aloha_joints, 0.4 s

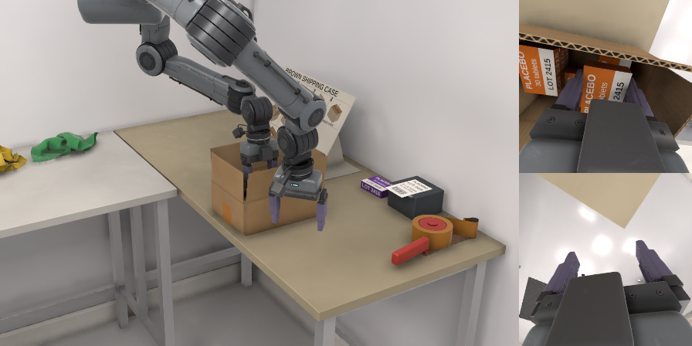R joints 72 55 -117 99 -43 -11 57, 396 -306 223, 4 13 -99, 95 -32 0, 94. L joints -9 11 -26 92 -28 -72 -4, 314 94 125, 6 -9 -99, -86 -51 0, 65. Torso joints 776. Base. Camera 305 -1720 972, 0 91 -41, 100 0 1
[-0.160, 0.187, -0.460, 1.607, -0.484, -1.252, -0.078, 0.69, 1.265, 0.966, -2.050, 1.724, -0.743, -0.198, 1.002, 1.00, 0.776, 0.000, 0.000, 0.000]

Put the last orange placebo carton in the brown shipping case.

[-0.117, 0.220, -0.595, 1.467, -0.355, -1.121, -0.069, 0.85, 1.265, 0.966, -2.050, 1.724, -0.743, -0.197, 1.002, 1.00, 0.776, 0.000, 0.000, 0.000]
